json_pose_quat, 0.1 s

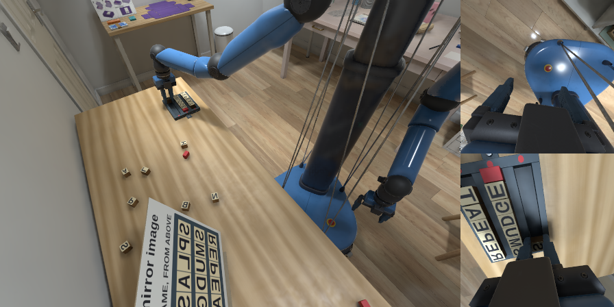R 74 -820 816, 10 -6 -99, 86 -49 11, 25. L 133 211 575, 0 0 -100, -8 -100 0, 94. Base. Camera 703 -89 1448, -54 -33 -77, -46 88 -6
{"right": {"position": [0.074, -0.820, 0.816], "rotation": [0.049, 0.864, 0.500, 0.029], "gripper": 0.025}, "left": {"position": [0.133, 0.211, 0.575], "rotation": [0.000, -0.999, 0.041, 0.001], "gripper": 0.094}, "base": [0.000, 0.000, 0.000]}

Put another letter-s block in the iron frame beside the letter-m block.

{"right": {"position": [0.075, -0.823, 0.811], "rotation": [0.007, 0.865, 0.501, 0.004], "gripper": 0.015}, "left": {"position": [0.133, 0.211, 0.576]}}
